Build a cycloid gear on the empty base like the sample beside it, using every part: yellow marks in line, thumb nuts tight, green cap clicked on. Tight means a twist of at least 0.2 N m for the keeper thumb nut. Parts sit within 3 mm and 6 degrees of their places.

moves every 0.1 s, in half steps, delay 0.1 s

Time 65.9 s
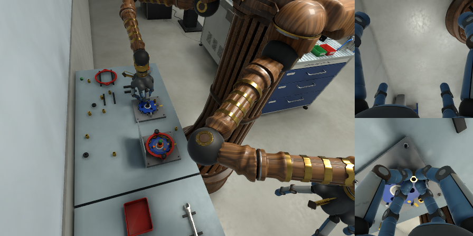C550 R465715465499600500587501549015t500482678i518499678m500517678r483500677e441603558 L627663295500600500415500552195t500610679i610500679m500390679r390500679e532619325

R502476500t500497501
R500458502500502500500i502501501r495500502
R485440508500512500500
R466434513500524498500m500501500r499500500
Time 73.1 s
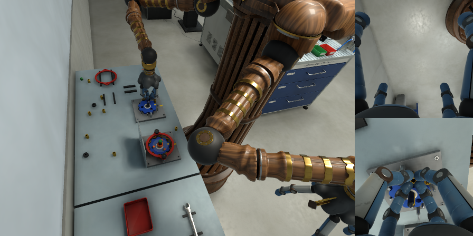C550 R475714469500600500574500433009t500486678i513501678m500515678r485500678e446613564 L627663295500600500415500552195t500610679i610500679m500390679r390500679e532619325

hold
R496508497t500508496i486501492m499486493r513498493
R496512497t500503499i495500498m500495498r505499498
R496512497500500500500t500499500i501500500m500500499r499500500
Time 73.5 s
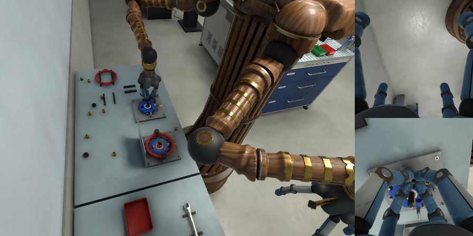C550 R475714469499600500574500433009t500486677i513501678m500515679r484500678e446613564 L627663295500600500415500552195t500610679i610500679m500390679r390500679e532619325

Rt500498500i501499500m500501499r499500500
Rt500497500i502499499m500501499r499500499
R496508497t500495501i503499499m501501499r499500499
R496504497t500491502i507500500m501504499r496500499
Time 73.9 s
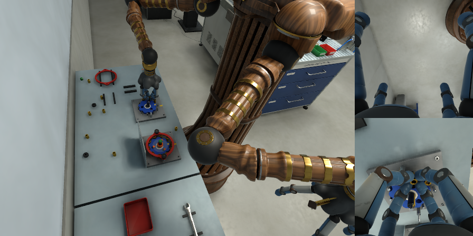C550 R475714469499600500573501432011t500487676i515501678m499518679r482500679e446614563 L627663295500600500415500552195t500610679i610500679m500390679r390500679e532619325

R494498497t500488504m501505500r495500500
R494480499t500486505i505500501r495500500
R496460497t500486506m500502501r498500501
R511448479500504500500t500487505r500500501
